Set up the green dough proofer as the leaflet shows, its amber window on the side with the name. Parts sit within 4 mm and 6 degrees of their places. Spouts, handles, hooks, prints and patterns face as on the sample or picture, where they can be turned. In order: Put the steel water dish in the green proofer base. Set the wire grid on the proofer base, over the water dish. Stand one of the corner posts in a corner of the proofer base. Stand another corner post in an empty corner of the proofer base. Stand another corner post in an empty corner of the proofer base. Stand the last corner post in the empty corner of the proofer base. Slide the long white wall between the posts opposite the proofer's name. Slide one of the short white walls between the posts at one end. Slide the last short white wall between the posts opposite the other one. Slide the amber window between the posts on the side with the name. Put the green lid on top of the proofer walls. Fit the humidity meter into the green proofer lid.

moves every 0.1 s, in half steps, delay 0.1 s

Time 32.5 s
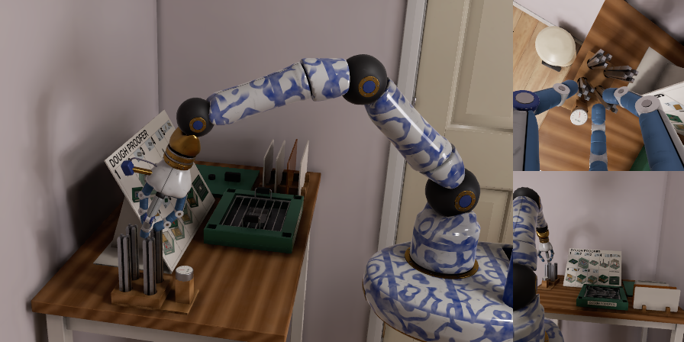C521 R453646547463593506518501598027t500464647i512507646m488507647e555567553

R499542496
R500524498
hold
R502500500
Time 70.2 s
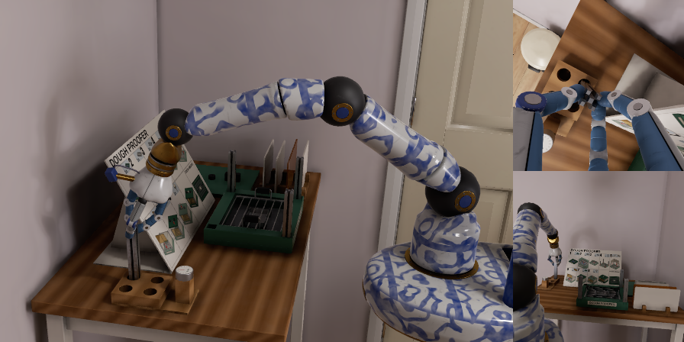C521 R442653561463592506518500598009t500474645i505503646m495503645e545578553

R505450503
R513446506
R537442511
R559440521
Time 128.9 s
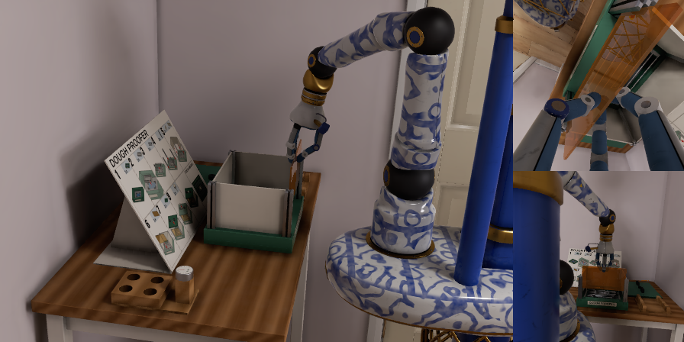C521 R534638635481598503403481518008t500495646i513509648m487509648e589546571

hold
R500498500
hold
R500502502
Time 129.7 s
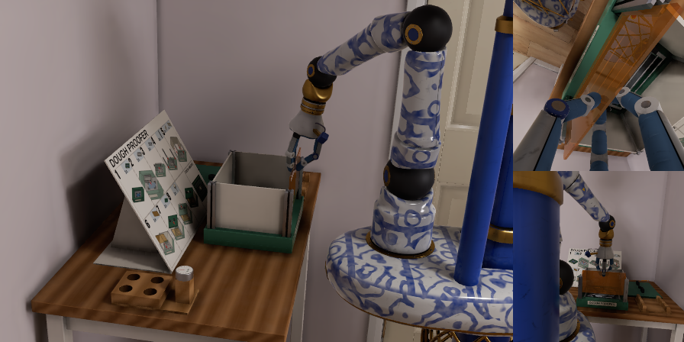C521 R534644635481598503403481518008t500495646i513509648m487509648e589545575

R500530500
R500522500
R502512500500502500500
hold
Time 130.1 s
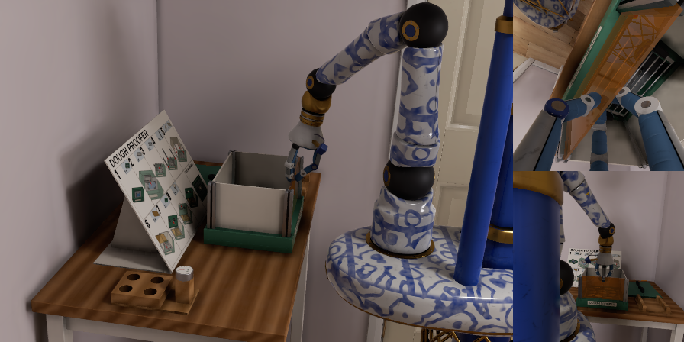C521 R534651635481598503403481518008t500495646i513509648m487509648e588545580

hold
hold
Rt500502497i507504500m493504500
Rt500492499i506504499m494504499
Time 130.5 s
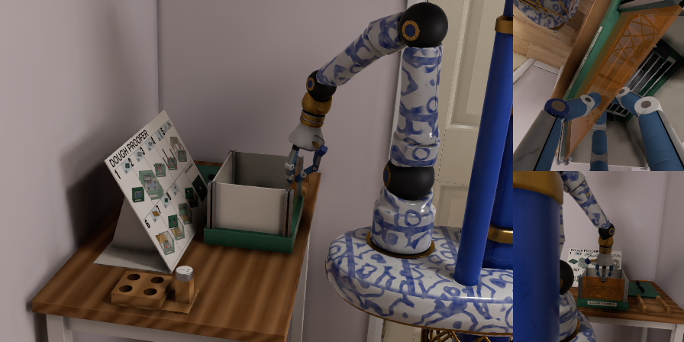C521 R534651635481598504404481519008t500495645i513509648m487509648e588545580

Ri506503499m494503499
Rt500491499i507502499m493502499
Rt500496502i508503500m492503500
Rt500499502i509504500m491504500
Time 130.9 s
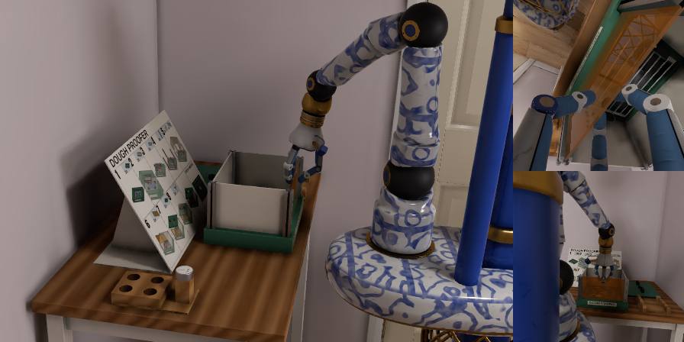C521 R534651635481598504404481519025t500486644i520513647m480513647e588545580

Rt500501502i509504500m491504500
hold
hold
hold
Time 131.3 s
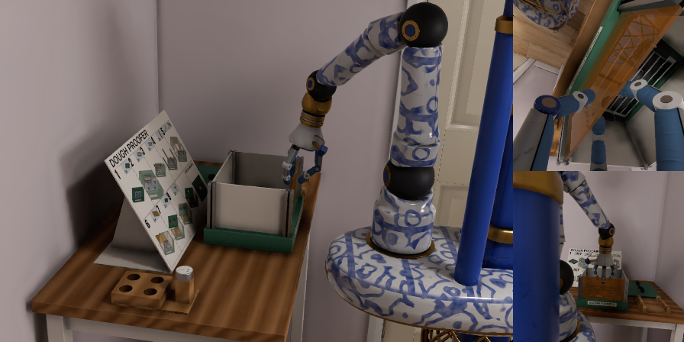C521 R534651635481598504404481519039t500487646i530517647m470517647e588545580

hold
R498480500t500488501i493496500m507496500
R495458505t500481501i498499500m502499500
R484448523t500478500i504502500m496502500
R472448546t500480500i511506500m489506500
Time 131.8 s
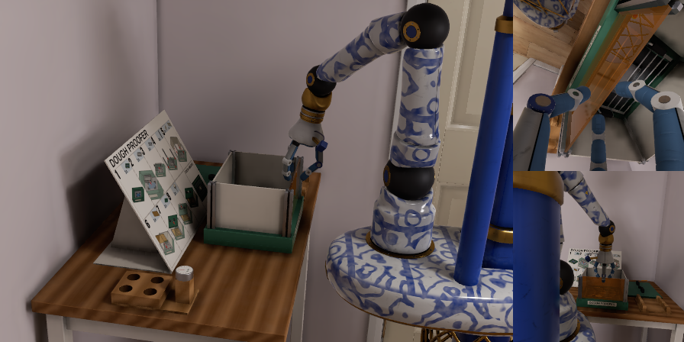C521 R533647635481598504404481519041t500476647i527516647m473516647e589545577

R463452569500500498500t500486500i510506500m490506500
R455458582t500492500
R450464589
R448470590
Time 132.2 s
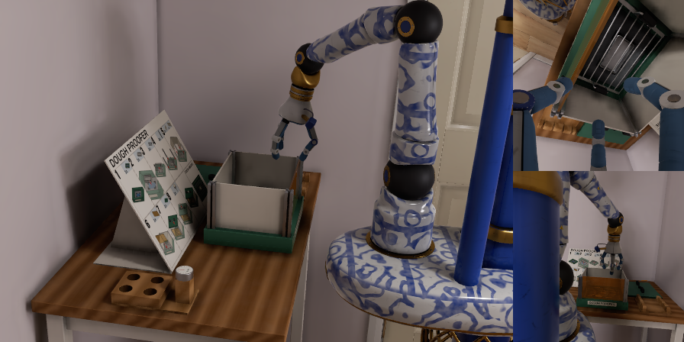C521 R526637648482598503403482519071t500456647i537522647m463522647e587545590

R448478590500500500500e487522611
R449484592e483530611
R448492596502500500500
R445500592
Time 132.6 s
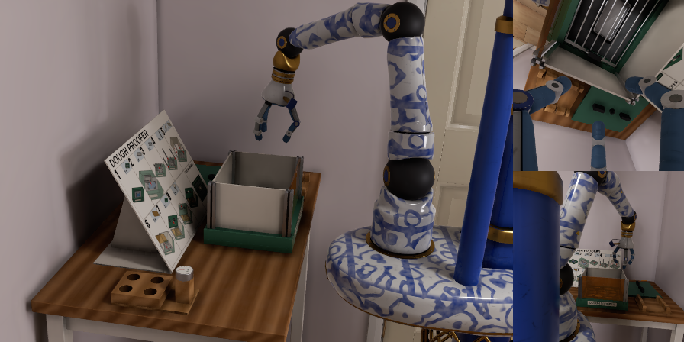C521 R516631668483599502403483519073t500455647i538522647m462522647e584549613

R446512590502500500500
R448526590502500500500
R452542585502500500500
R454556578502500500500
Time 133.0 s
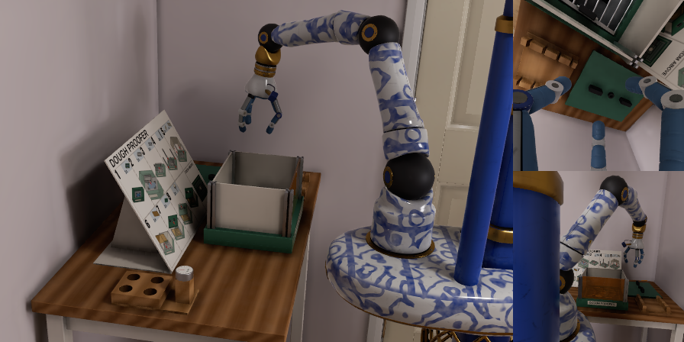C521 R505634687485599502403485519073t500455647i538522647m462522647e575561633

R459570569
R463578560502500500500
R468580553
R472574546
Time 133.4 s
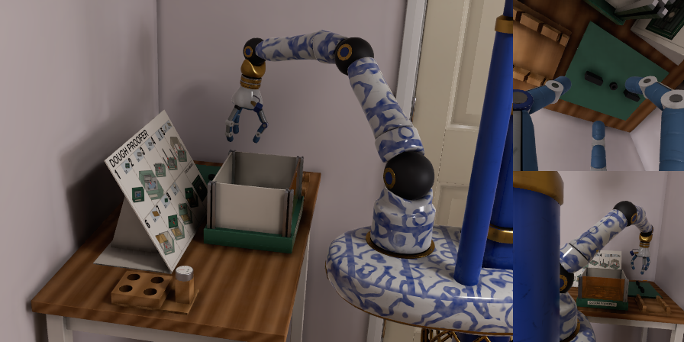C521 R496648703486599502403486519073t500455647i538522647m462522647e564576646

R478558535
R484540523502498500500
R490520512
hold
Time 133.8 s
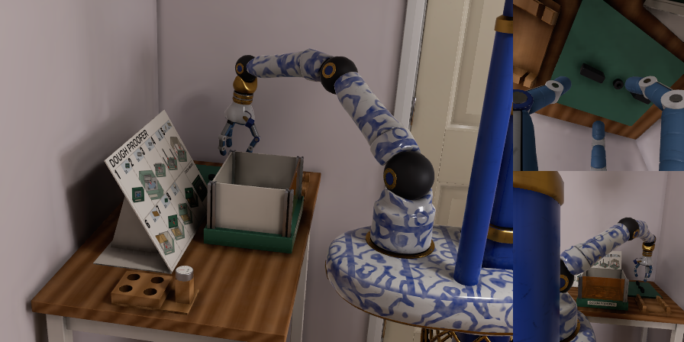C521 R492660710487599502403486518073t500455647i538522647m462522647e557589652

R500500500
hold
R500502500
R500516498
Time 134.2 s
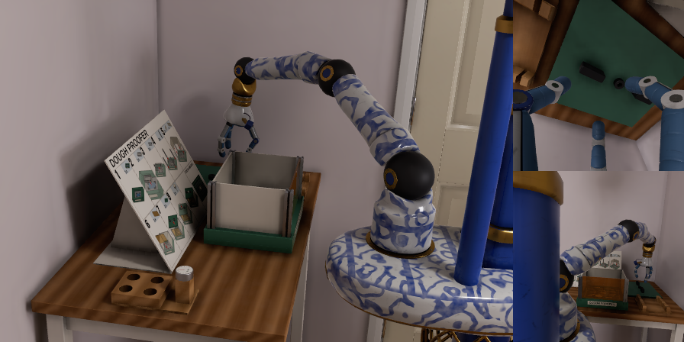C521 R492661711487599503403486518073t500455647i538522647m462522647e557590652

R500532498
R500550500
R500560500e505520513
R500560500
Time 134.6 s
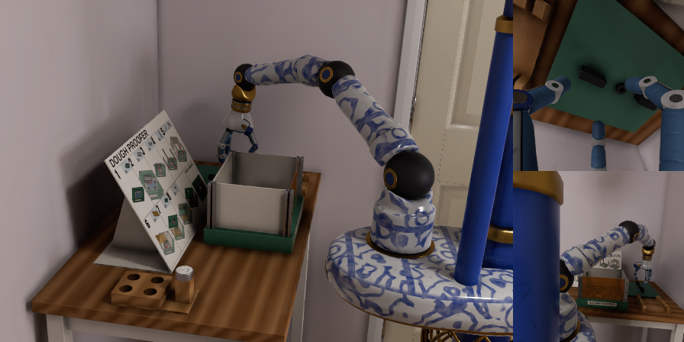C521 R491667711487599503403486518073t500455647i538522647m462522647e557591653

R500552500
R500542500
R500532500
R500518500
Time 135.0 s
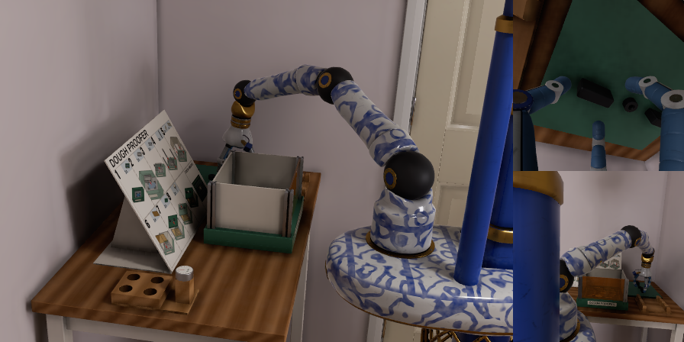C521 R491679711487599503403486518073t500455647i538522647m462522647e557596655

hold
hold
hold
Rt500489499i489493501m512493501
Ri490494502m510494502
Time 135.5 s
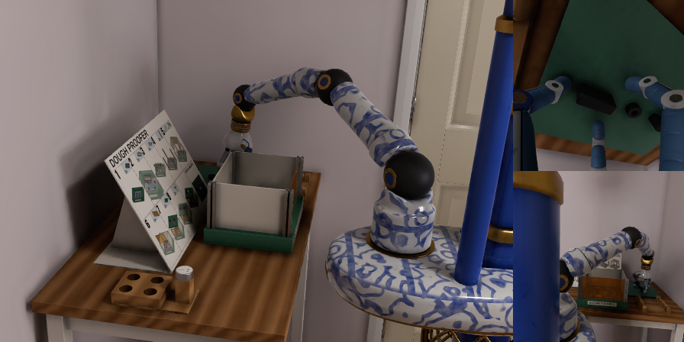C521 R491681711487599503403486518073t500455647i538522647m462522647e557597656

Rt500490499i484491497m516491497
Ri483490495m517490495
Rt500501500i484491494m517490494
Rt500504500i486492495m514492495
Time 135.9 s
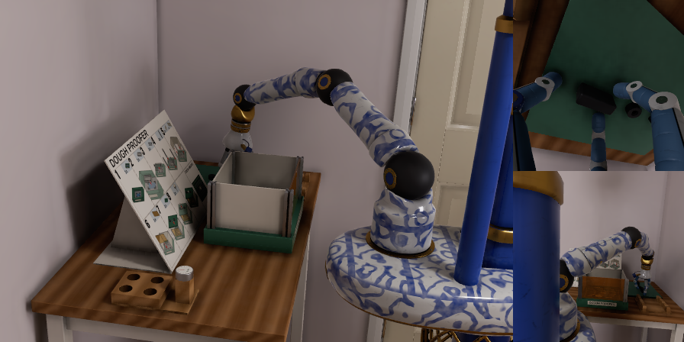C521 R491681711487599503403486518056t500443646i522513645m478513646e557596656

Ri488493496m513493495
Ri487493495m513493494
Rm514494493
Ri487497494m514497493
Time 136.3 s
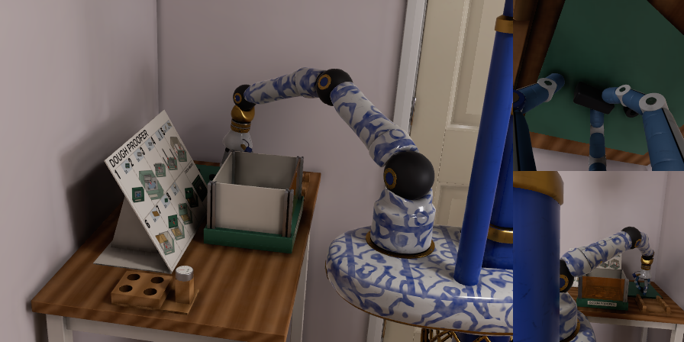C521 R491681711486599503403486518038t500447646i514505643m487505643e557596656

Ri487499495
Rm513499494
R500498500500502502500
R502484500501502504500
R502468500501500506500
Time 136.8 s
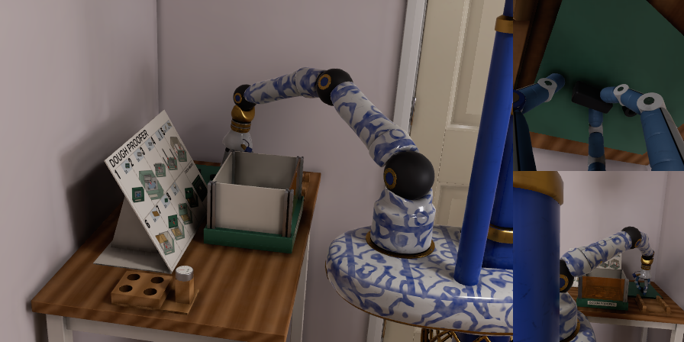C521 R491681711486599503403486518038t500447646i514503643m487503643e557596656

R506446499501500506500
R510430498501500506500t500501501
R516408499t500501502
R522394498
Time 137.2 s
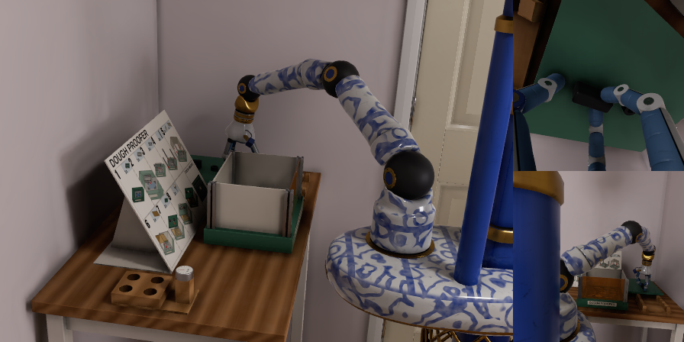C521 R492671711482598504403482519038t500447646i514504644m487504643e561590654

R522386498
R524386499
R524386497t500500499
R523386493500504500500
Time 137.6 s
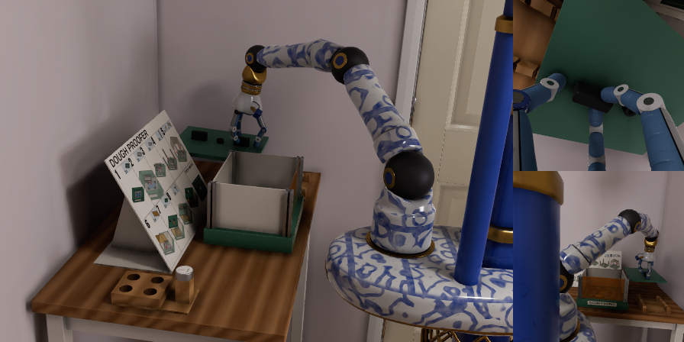C521 R497649711482598504403481519037t500448648i514504644m487504643e565580650

R522390486500512500500
R520400478500522500500e513466473
R515428471500532500500e517462470
R510458466500538500500
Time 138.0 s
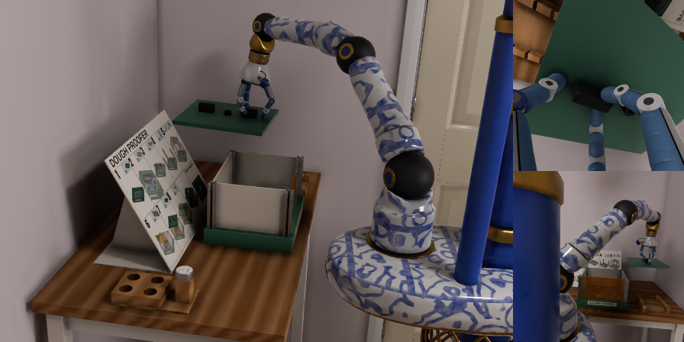C521 R502626708483598506405482527038t500448647i514504644m487504643e567573644

R505482464500538500500
R503494463500538502500
R503498463498538502500
R503498463498540500500
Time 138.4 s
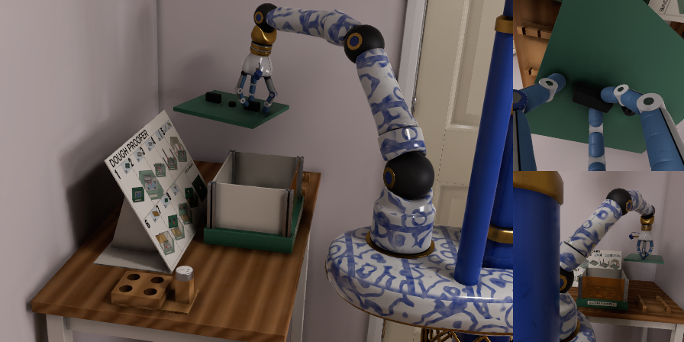C521 R503621700485598510417481552038t500448647i514504644m487504643e570564636

R501498465500540500500
R501498465500538500500
R503496463500538500500
R503498463500538500500
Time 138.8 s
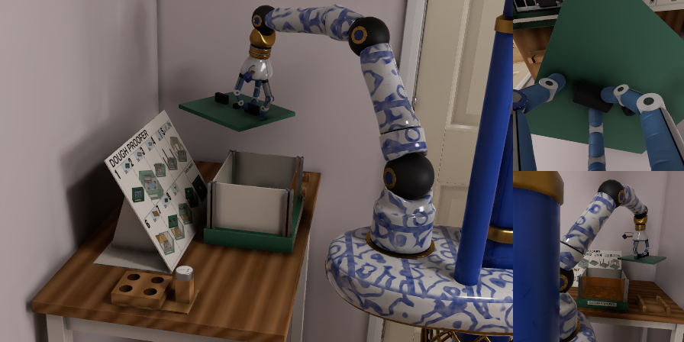C521 R504621693488598514435482574038t500448647i514504644m487504643e571559629

R502498459502538500500
R501500455502538500500
R503502444500540500500
R505508430500540502500
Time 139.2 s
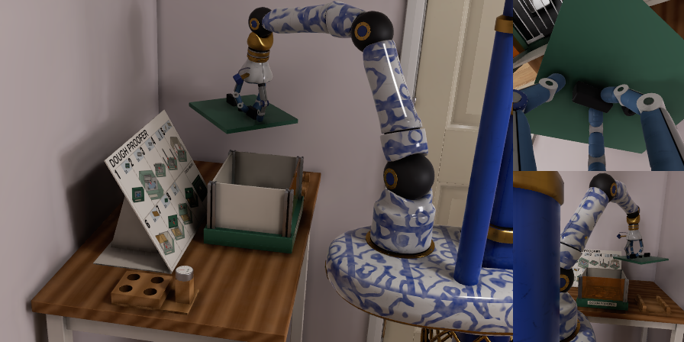C521 R504621684492598517458481589038t500448647i514504644m487504643e571555621

R505512411500538500500
R506516397500536500500
R505520391500532500500
R507522389500528500500
